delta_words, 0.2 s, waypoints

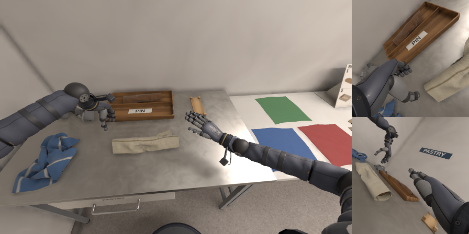R 92 544 422, -61 64 46, -51 -77 38, 27, tips 60 102 75, 26 139 102, 4 148 108, -18 142 100, -40 116 93. L -323 494 436, 0 97 -25, 0 -25 -97, 60, tips 15 -9 124, 21 -84 126, 4 -85 125, -13 -85 122, -28 -87 109. Base. Head -6 46. Camera 1481, 0 72 70, 100 0 0

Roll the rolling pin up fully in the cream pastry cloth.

R right 1 away 1 open 3t496502500i501505495m500506494r500502497l500506494 L right 1 close 1t500501499i500500500m500500500r500500499 B500500500 E500501
